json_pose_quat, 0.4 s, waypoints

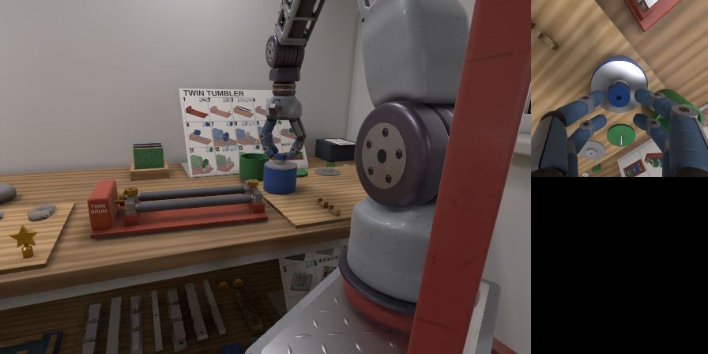R 697 -270 113, 1 -6 -100, 95 32 -1, 39, tips 18 -27 147, 18 27 147, -18 26 146, -18 -26 146. Base. Camera 205 420 290, 60 -75 -28, -78 -63 3
{"arm": {"position": [0.697, -0.270, 0.113], "rotation": [0.024, 0.581, 0.813, -0.021], "gripper": 0.039, "thumb": [0.018, -0.027, 0.147], "index": [0.018, 0.027, 0.147], "middle": [-0.018, 0.026, 0.146], "ring": [-0.018, -0.026, 0.146]}, "base": [0.000, 0.000, 0.000]}

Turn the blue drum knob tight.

{"arm": {"position": [0.708, -0.260, 0.113], "rotation": [0.033, 0.162, 0.986, -0.002], "thumb": [0.018, -0.028, 0.147], "middle": [-0.018, 0.027, 0.146]}}
